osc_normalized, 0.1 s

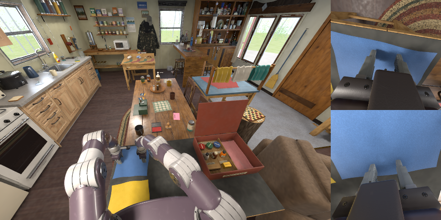R 493 101 22, -1 0 -100, 100 -3 -1, 46. L 504 292 23, 0 0 -100, 100 -3 0, 46. Base. Camera 29 -9 894, 77 -10 -63, -13 -99 0

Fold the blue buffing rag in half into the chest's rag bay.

[0.000, 0.000, -0.007, 0.000, 0.000, 0.000, 0.01, 0.000, 0.000, -0.011, 0.000, 0.000, 0.000, 0.03, 0.000, 0.000, 0.000]
